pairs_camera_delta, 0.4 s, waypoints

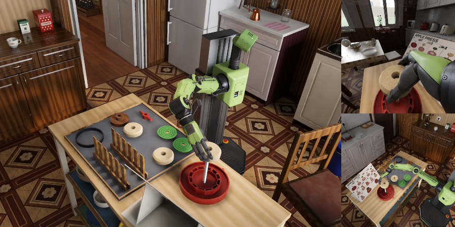R 156 151 1274, 55 71 45, 3 52 -85, 96, tips 15 -12 123, 21 101 126, 3 101 126, -13 97 122. Base. Camera 1093, 3 -80 -59

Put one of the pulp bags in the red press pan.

position x=-3 y=+83 z=+61 rotation rx=+1.8 ry=+0.0 rz=-1.8 grip=-13 thumb thumb_x=+0 thumb_y=+19 thumb_z=+4 index index_x=-1 index_y=-8 index_z=+2 middle middle_x=+1 middle_y=-9 middle_z=+1 ring ring_x=+1 ring_y=-5 ring_z=+1 | base forward=+0 left=+0 turn_left=+0.0
